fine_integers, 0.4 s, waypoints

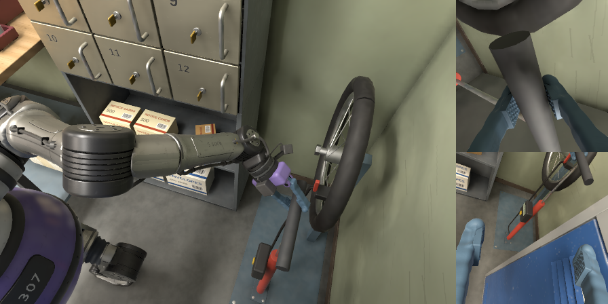R 398 -72 893, 31 79 -53, 94 -19 28, 100. L 654 357 834, 76 -19 -62, 63 0 77, 23. Camera 590 16 1492, -18 54 -82, 95 32 0
39779,-7244,89273,-17607,-16878,-12347,10000,65365,35679,83403,17092,15676,6188,2303

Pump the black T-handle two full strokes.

40092,-7085,89178,-17636,-16873,-12275,10000,65183,35640,78773,17403,16080,5880,0
